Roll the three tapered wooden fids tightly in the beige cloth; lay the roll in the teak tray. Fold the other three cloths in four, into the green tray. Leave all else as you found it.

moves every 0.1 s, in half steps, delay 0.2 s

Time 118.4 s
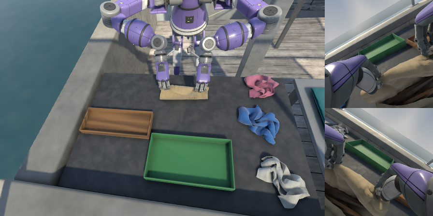C558 R487679395509599493494494400000t516549620i521555625m504554624r488552622e421614461 L525682391487599494506506600000t516455621i522442625m504445623r487447622e605626439

hold
hold
R500498502 L500498502
R502494504500502500500 L500496502500502500500
R502490506 L500496504
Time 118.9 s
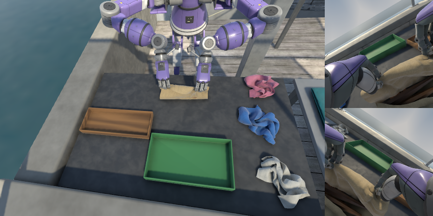C558 R487678395508599493494493400000t516549620i521555625m504554624r488552622e421614461 L525682391488599494506507600000t516455621i522442625m504445623r487447622e606626439

R501490508500502500500 L500496504498502500500
R501490510500502502500 L500496504498502500500
R501488510500502502500 L500494504500502500500
R503488510500502502500 L500494506500502500500
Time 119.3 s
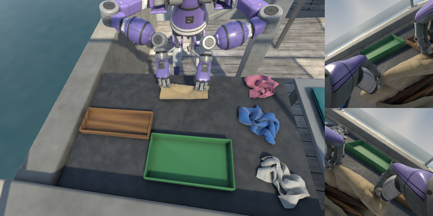C558 R487676396508599492493493401000t516549620i521555625m504554624r488552622e420613462 L525681392488599494507507599000t516455621i522442625m504445623r487447622e606626440

R501488510 L500494506500504500500
R501488510498502500500 L500496504
R501488510498504502500 L500494504500502500500
R501488510 L500494504498502500500
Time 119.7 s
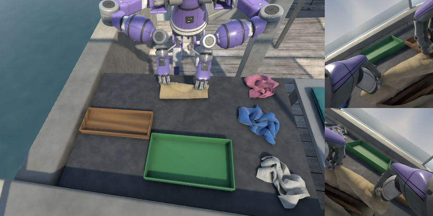C558 R487674398506599492491493401000t516549620i521555625m504554624r488552622e420612462 L525680393487599493509508599000t516455621i522442625m504445623r487447622e607625440

R503488508 L500494504
R501488508500502500500 L500496504500502500500
R501490510500504502500 L500496506
R501488510 L500496506500504500500
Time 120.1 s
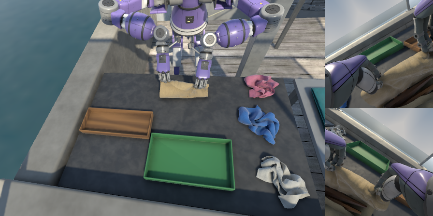C558 R487671401505599491490492401000t516549620i521555625m504554624r488552622e420610463 L525679394487599493511509599000t516455621i522442625m504445623r487447622e607625440

R503488510 L500494504
R501492508500502500500 L500496504
R500496504 L500498502
R500498502
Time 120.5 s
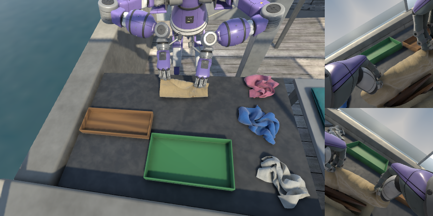C558 R488669403504599491488491401000t516549620i521555625m504554624r488552622e420609463 L525678395487599493513508599000t516455621i522442625m504445623r487447622e608624441

R500498500 L500498500
hold
hold
hold
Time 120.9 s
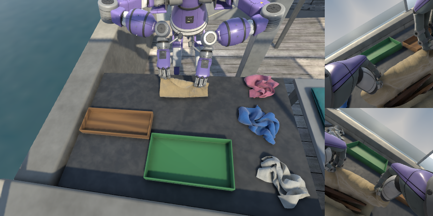C558 R488668403504599491487491401000t516549620i521555625m504554624r488552622e420609463 L525678395487599493513508599000t516455621i522442625m504445623r487447622e608624441

hold
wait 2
R502498504 L500500502
R501496508502500500500 L500500504498502502500
R501494510504502500500 L500500506
